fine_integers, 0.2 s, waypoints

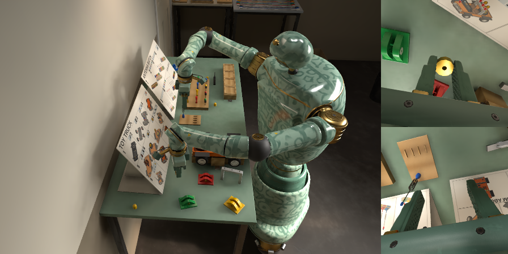R 484 -261 175, 1 0 -100, 40 91 0, 64. L 636 72 85, 1 0 -100, -16 -99 -1, 23. Base. Camera 859 813 1017, -26 -70 -66, -94 35 0
48433,-26076,17483,6484,30652,-28,6406,63640,7162,8546,-31260,2507,-142,2327,0,0,0

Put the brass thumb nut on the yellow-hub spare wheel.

48454,-26070,17501,6480,30648,-27,6406,61342,5370,13476,-31328,183,7,43,13,48,5
